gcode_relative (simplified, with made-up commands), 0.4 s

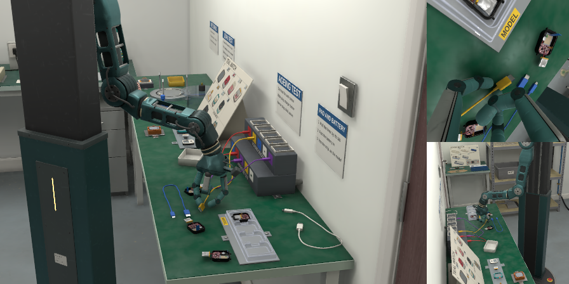R 94 -335 16, -33 5 -94, -65 72 27, 21, tips 0 -18 147, -18 -11 98, -15 8 152. Base. Camera -1230 -1051 775, 83 43 -35, 46 -89 1

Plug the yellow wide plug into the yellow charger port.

G91 G1 X-1.6 Y6.4 Z0.0 A0.0 B0.0 C0.0 S25.6
M100 (middle) -3.6 1.8 0.9
